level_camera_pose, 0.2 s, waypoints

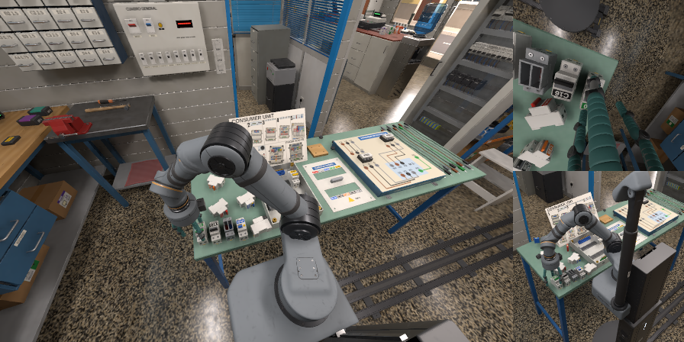R -244 674 299, -1 100 1, -19 0 -98, 77. Base. Camera 734, 0 73 68, 100 0 0
R439668325499600501481500402077 B500500500

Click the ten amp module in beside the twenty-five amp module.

R439668325499600501481500402040
